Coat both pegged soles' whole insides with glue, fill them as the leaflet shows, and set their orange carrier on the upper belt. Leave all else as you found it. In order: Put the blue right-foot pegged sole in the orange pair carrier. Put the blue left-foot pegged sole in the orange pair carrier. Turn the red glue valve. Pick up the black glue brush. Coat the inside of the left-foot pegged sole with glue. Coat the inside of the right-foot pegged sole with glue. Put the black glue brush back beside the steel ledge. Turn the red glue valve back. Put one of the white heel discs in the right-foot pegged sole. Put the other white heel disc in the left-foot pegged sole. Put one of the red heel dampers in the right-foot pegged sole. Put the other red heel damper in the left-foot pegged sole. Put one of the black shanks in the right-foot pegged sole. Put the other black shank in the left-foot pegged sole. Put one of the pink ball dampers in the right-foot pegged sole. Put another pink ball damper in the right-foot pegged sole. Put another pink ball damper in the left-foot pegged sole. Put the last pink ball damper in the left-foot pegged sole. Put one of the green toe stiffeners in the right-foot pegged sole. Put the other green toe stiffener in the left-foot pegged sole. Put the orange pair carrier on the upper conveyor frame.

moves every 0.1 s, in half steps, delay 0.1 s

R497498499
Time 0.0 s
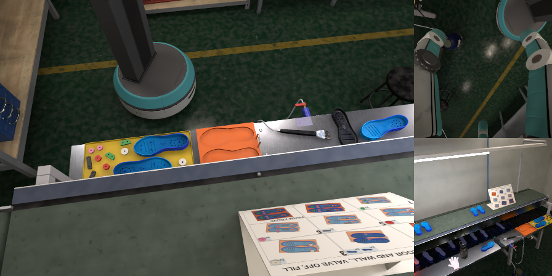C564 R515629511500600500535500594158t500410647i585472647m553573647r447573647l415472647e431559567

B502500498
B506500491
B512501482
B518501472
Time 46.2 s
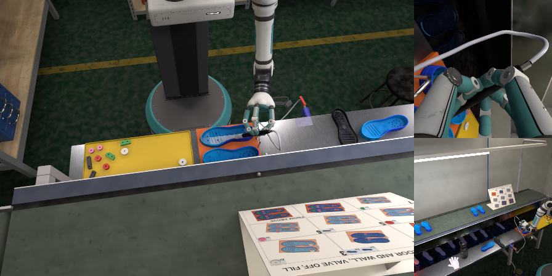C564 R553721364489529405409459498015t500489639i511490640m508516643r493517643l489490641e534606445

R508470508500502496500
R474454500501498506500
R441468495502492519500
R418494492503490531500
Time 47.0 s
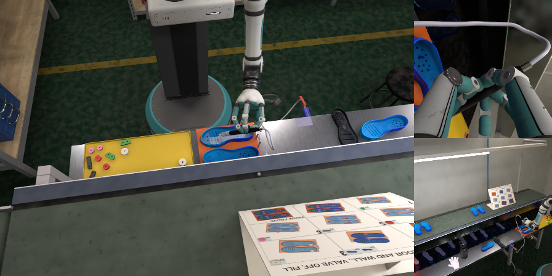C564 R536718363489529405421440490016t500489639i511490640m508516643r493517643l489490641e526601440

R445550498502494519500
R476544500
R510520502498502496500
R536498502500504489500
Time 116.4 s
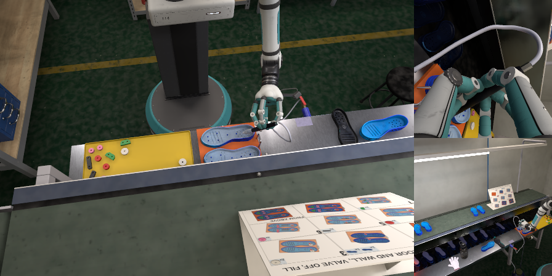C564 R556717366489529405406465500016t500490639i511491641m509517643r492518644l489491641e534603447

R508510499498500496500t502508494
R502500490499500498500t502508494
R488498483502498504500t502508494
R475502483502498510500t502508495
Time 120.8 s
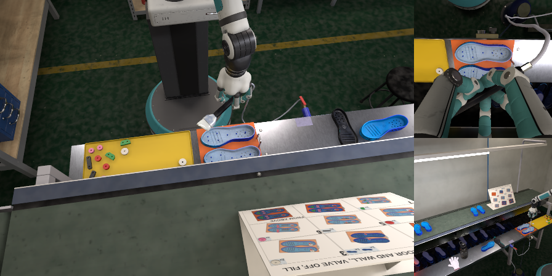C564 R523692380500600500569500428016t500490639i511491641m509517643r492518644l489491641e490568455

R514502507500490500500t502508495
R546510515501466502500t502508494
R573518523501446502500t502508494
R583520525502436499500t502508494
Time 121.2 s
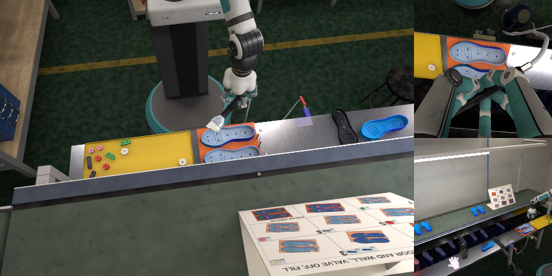C564 R532694383499600501584501445016t500490639i511491641m509517643r492518644l489491641e494570454

R581520526502432499500t502508495
R578520523502430499500t502508495
R574522520502430499500t502508495
R573526516501430497500t502508495
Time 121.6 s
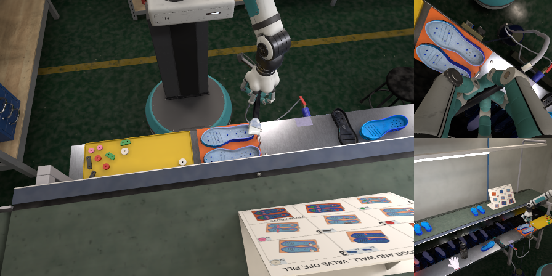C564 R547699387498600502599502488016t500490639i511491641m509517643r492518644l489491641e501573453

R571530513501430497500t502508494
R569534509501430497500t502508494
R567538503501430497500t502508494
R565544500501430497500t502508495
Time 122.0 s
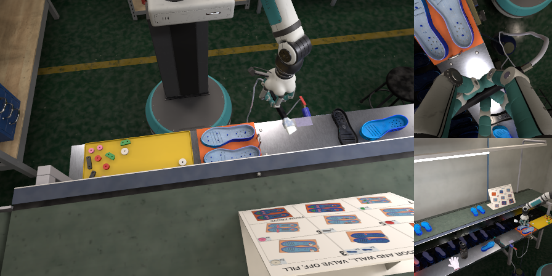C564 R565708389498600502589501545016t500490639i511491641m509517643r492518644l489491641e513582448

R564550496501430497500t502508495
R563556490499430498500t502508495
R563564483499430498500t502508495
R562574477498428496500t502508494
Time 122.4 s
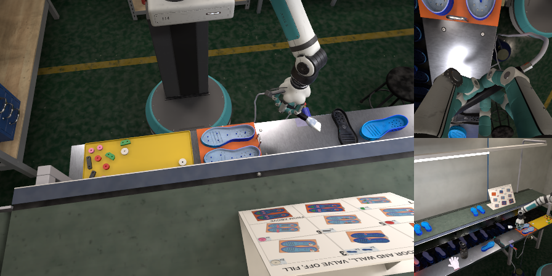C564 R579720387497600502554500584016t500490639i511491641m509517643r492518644l489491641e524595443

R559580470498432495500t502508494
R555580467498442495500t502508494
R543582474498458495500t502508495
R520586487497480497500t502508495
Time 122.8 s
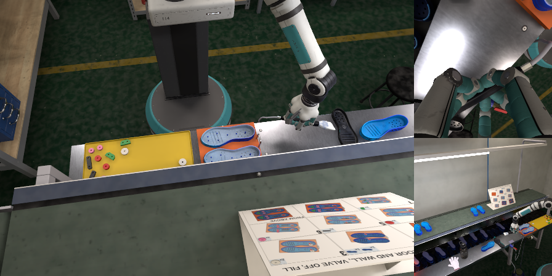C564 R592738380499600501514499599016t500490639i511491641m509517643r492518644l489491641e532615437

R503580497t502508495
R496562500t502508495
R496544500t502508494
R496528502t502508494
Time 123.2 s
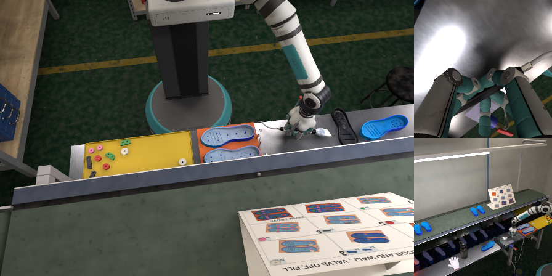C564 R592753380499600500511500599016t500490639i511491641m509517643r492518644l489491641e535626435

R498514501t502508494
R498504501499500498500t502508495
Rt502508495
Rt502508495
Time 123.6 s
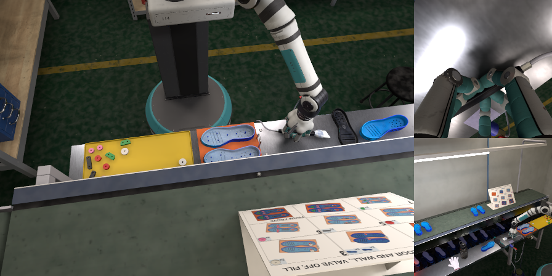C564 R592755380500600500512500599016t500490639i511491641m509517643r492518643l489491641e535627434

Rt502508494
Rt501505497i493515493m496478487r501477488l507512494
Rt500501499i499503499m500496498r500496498l501502499
Rt500499500i501500500m501500500r499500500l499500500
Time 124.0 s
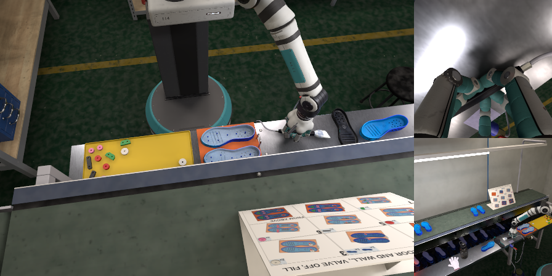C564 R592755380500600500512500599018t500490639i512490641m508518643r492519644l488490642e535627434

Rm501500500r499500500
R499498503t500499500r499500500l499501500
Rt500499500i500501500m501499500
Rt500496501i503500500m504502500r497502500l497500500
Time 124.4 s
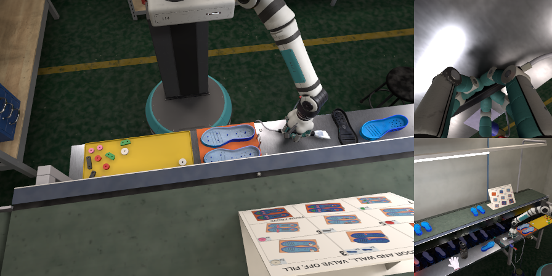C564 R592756380500600500512500599021t500488639i513489642m509520644r491521644l486489642e535627434

Rt500487504i511500502m510507501r491506501l487500502
Rt500481506i516498503m514512502r486511502l479498503
Rt500479505i519498504m515514502r486512502l474498503
Rt500485503i515499503m508508502r493507501l485499502
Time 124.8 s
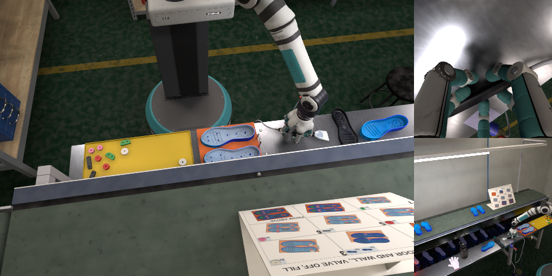C564 R592756380500600500512500599048t500473644i525488644m520528645r481528645l471488645e535627434

Rt500491501m502503501r496504501l494500501
Rt500496501i505500501m499500501r498503501l500500501
Rr499501501
R499486503500504500500i503499500
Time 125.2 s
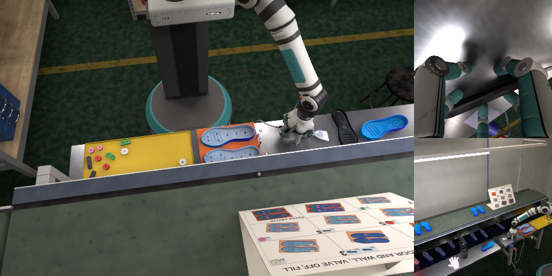C564 R592755380500600500512500599065t500460646i537488647m525533646r476533646l461487646e535627434

R502452510498512501500t500499500
R505428517496528502500i501500500m499499500
R507438521493552503500
R508462523489568505500r501499500
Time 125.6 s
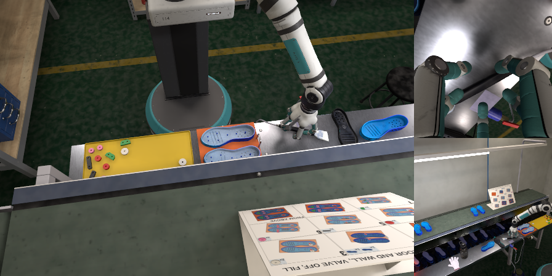C564 R593744383498600497533503594066t500459647i539487647m524533647r476534647l461487647e535618438

R511472526486574504500i499500500
R514476527486576502500
R514480531486576502500
R514484533485576500500
